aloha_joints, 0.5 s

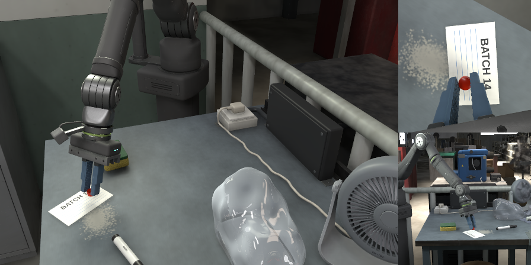R joints 78 53 79 -11 28 -158, 146 -664 37, -1 -37 -93, -100 2 0, 17. Camera 670 -1144 579, -39 77 -51, 90 45 -1
[1.354, 0.931, 1.373, -0.194, 0.480, -2.753, 0.16]

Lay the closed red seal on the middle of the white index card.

[1.383, 0.991, 1.299, -0.165, 0.492, -2.804, 0.10]
